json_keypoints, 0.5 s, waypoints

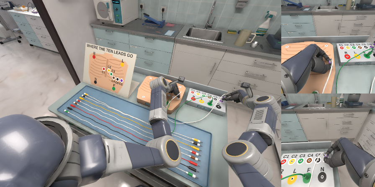R 785 -212 77, 24 55 -80, 94 -34 5, 0, tips 16 35 124, 16 56 125, 7 44 65, -10 43 58, -22 41 53. L 680 55 80, 16 -56 -81, -96 -27 -1, 0, tips 15 -36 124, 16 -57 125, 7 -45 65, -10 -42 58, -21 -41 53. Base. Camera 107 35 618, 63 31 -71, 45 -90 0
{"right": {"points": [756.1, -277.9, 172.5, 775.7, -208.2, 76.3, 794.5, -215.0, 77.3], "thumb": [15.7, 35.4, 124.1], "index": [16.4, 56.2, 125.0], "middle": [6.5, 44.3, 64.9], "ring": [-10.4, 42.7, 57.6], "little": [-21.6, 41.2, 52.5]}, "left": {"points": [660.4, 122.1, 177.8, 670.1, 52.0, 80.4, 689.4, 57.4, 80.5], "thumb": [15.4, -35.9, 124.4], "index": [15.9, -56.6, 125.3], "middle": [6.7, -44.7, 64.9], "ring": [-10.0, -42.4, 58.0], "little": [-21.4, -40.9, 52.7]}, "base": [0.0, 0.0, 0.000]}

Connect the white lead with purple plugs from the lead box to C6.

{"right": {"points": [755.4, -277.3, 155.8, 774.5, -207.6, 59.4, 793.5, -214.4, 60.4], "thumb": [18.1, 64.1, 112.1], "index": [21.1, 29.1, 111.9], "middle": [6.5, 45.1, 64.0], "ring": [-10.6, 42.9, 56.9], "little": [-21.0, 41.2, 51.8]}, "left": {"points": [660.0, 122.0, 161.4, 669.4, 52.0, 63.9, 688.7, 57.4, 63.9], "thumb": [19.4, -66.3, 110.2], "index": [22.1, -28.1, 109.9], "middle": [6.7, -44.8, 62.9], "ring": [-10.1, -42.1, 57.3], "little": [-21.5, -41.9, 51.7]}, "base": [0.8, 0.5, 0.001]}
